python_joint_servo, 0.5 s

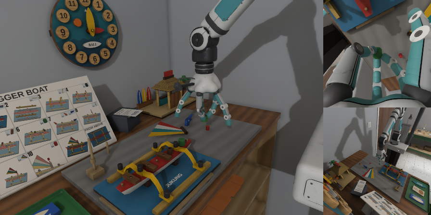R joints 1 10 124 0 46 77, 480 -11 142, 0 0 -100, 20 -98 0, 16, tips 0 -15 146, 89 -29 145, 10 14 146, -9 13 146, -89 -29 145. Torso joints 661. Base. Camera 119 589 432, 64 -69 -35, -75 -66 -6
arm.servo_j([0.026, 0.183, 2.158, -0.003, 0.803, 1.346])
arm.gripper.move(0.016)
arm.move_thumb(0.000, -0.015, 0.146)
arm.move_index(0.089, -0.029, 0.145)
arm.move_middle(0.010, 0.014, 0.146)
arm.move_ring(-0.009, 0.013, 0.146)
arm.move_little(-0.089, -0.029, 0.145)
torso.move(0.661)
base.move(0.000, 0.000, 0.000)

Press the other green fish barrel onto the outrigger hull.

arm.servo_j([-0.247, 0.226, 2.099, 0.008, 0.813, 1.665])
arm.gripper.move(0.001)
arm.move_thumb(0.000, 0.005, 0.133)
arm.move_index(0.090, -0.029, 0.145)
arm.move_middle(-0.001, -0.001, 0.136)
arm.move_ring(0.002, -0.003, 0.135)
